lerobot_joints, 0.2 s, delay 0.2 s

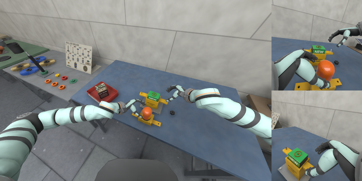R joints 36 65 -33 132 58 -73 113, 471 -170 993, 18 54 -82, 97 -23 6, 59, tips 13 3 105, 18 75 105, 3 75 105. L joints 49 49 -64 122 39 -38 111, 401 -25 941, -19 -80 -58, -97 23 0, 72, tips 13 3 104, 18 -82 106, 3 -82 105. Torso joints 264. Base. Camera 131 2 1391, 68 3 -73, 3 -100 0
{"right_j1.pos": 35.7, "right_j2.pos": 65.5, "right_j3.pos": -32.7, "right_j4.pos": 131.6, "right_j5.pos": 58.3, "right_j6.pos": -73.1, "right_j7.pos": 113.2, "right_grip.pos": 73, "right_thumb_x.pos": 12.7, "right_thumb_y.pos": 3.4, "right_thumb_z.pos": 104.7, "right_index_x.pos": 17.8, "right_index_y.pos": 75.1, "right_index_z.pos": 105.3, "right_middle_x.pos": 3.5, "right_middle_y.pos": 75.4, "right_middle_z.pos": 105.4, "left_j1.pos": 49.4, "left_j2.pos": 49.3, "left_j3.pos": -64.0, "left_j4.pos": 122.4, "left_j5.pos": 38.7, "left_j6.pos": -37.7, "left_j7.pos": 111.4, "left_grip.pos": 89, "left_thumb_x.pos": 13.1, "left_thumb_y.pos": 2.6, "left_thumb_z.pos": 104.3, "left_index_x.pos": 18.0, "left_index_y.pos": -81.5, "left_index_z.pos": 105.6, "left_middle_x.pos": 3.1, "left_middle_y.pos": -82.0, "left_middle_z.pos": 104.8, "t1.pos": 264.4, "forward.pos": 0.0, "left.pos": 0.0, "turn_left.pos": 0.0}

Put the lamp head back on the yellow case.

{"right_j1.pos": 40.5, "right_j2.pos": 70.4, "right_j3.pos": -37.3, "right_j4.pos": 131.7, "right_j5.pos": 66.5, "right_j6.pos": -78.3, "right_j7.pos": 102.3, "right_grip.pos": 73, "right_thumb_x.pos": 12.8, "right_thumb_y.pos": 3.7, "right_thumb_z.pos": 104.7, "right_index_x.pos": 17.3, "right_index_y.pos": 75.3, "right_index_z.pos": 105.1, "right_middle_x.pos": 3.0, "right_middle_y.pos": 75.3, "right_middle_z.pos": 105.3, "left_j1.pos": 47.2, "left_j2.pos": 43.4, "left_j3.pos": -64.2, "left_j4.pos": 120.0, "left_j5.pos": 35.1, "left_j6.pos": -40.6, "left_j7.pos": 112.1, "left_grip.pos": 89, "left_thumb_x.pos": 13.1, "left_thumb_y.pos": 2.7, "left_thumb_z.pos": 104.3, "left_index_x.pos": 17.9, "left_index_y.pos": -81.6, "left_index_z.pos": 105.4, "left_middle_x.pos": 3.2, "left_middle_y.pos": -82.9, "left_middle_z.pos": 105.6, "t1.pos": 264.3, "forward.pos": 0.0, "left.pos": 0.0, "turn_left.pos": 0.0}
